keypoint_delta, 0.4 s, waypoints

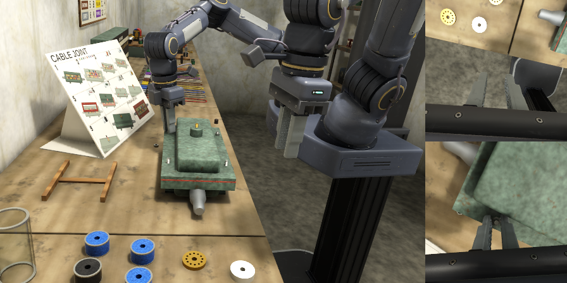R -90 340 904, 14 99 2, 63 -7 -77, 12. L 143 211 523, -1 100 0, -24 0 97, 26. Base. Camera 427, 4 38 92, 100 -9 0

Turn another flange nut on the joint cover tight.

R500500501526496501476503497 L500500500500500500500500500 B500500500
